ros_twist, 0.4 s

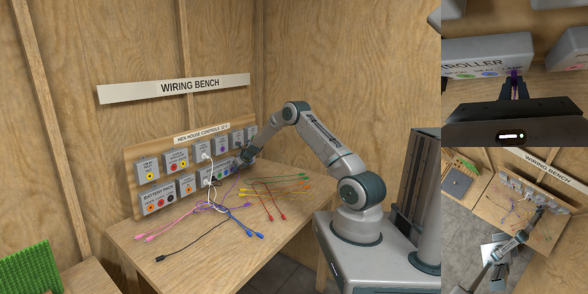R 499 -583 73, 47 -41 -78, -64 -76 1, 12. Base. Camera 445 765 658, 9 -95 -31, -100 -8 -5

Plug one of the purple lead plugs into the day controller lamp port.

twist: {linear: {x: -0.001, y: 0.001, z: 0.000}, angular: {x: 0.00, y: 0.00, z: 0.00}}
gripper: {position: 0.031}
cmd_vel: {linear: {x: 0.000, y: 0.000}, angular: {z: 0.000}}
